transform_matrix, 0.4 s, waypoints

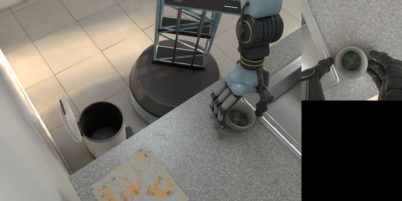R 623 186 949, 33 12 -94, 32 -95 0, 103, tips 0 -66 176, 30 61 178, 0 61 178, -30 61 178. Camera 1054 -42 1684, -50 -6 -86, -16 99 3
matrix: 0.886 0.322 0.333 0.623 0.300 -0.947 0.117 0.186 0.353 -0.004 -0.936 0.949; gripper: 0.103; thumb: 0.000 -0.066 0.176; index: 0.030 0.061 0.178; middle: 0.000 0.061 0.178; ring: -0.030 0.061 0.178

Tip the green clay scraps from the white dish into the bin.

matrix: 0.885 0.322 0.335 0.623 0.300 -0.947 0.117 0.187 0.355 -0.003 -0.935 0.949; gripper: 0.092; thumb: 0.000 -0.060 0.176; index: 0.030 0.057 0.178; middle: 0.000 0.057 0.178; ring: -0.030 0.057 0.178
